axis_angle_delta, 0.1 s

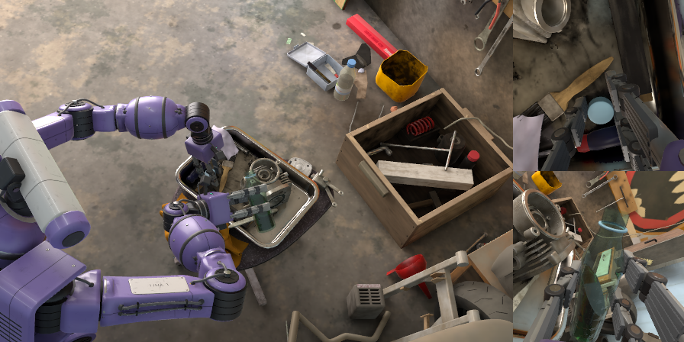R 783 -45 547, 97 -8 -22, 12 -63 77, 46. L 756 163 394, 10 -24 -97, -92 -38 0, 32. Camera 251 -699 2062, 32 41 -85, 86 -50 9

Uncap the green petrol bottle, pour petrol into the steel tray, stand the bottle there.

right position: 0.0 0.0 0.0; rotation: -0.95 -0.30 0.03 0.1; gripper: 3.9
left position: 0.0 0.0 0.0; gripper: 4.4
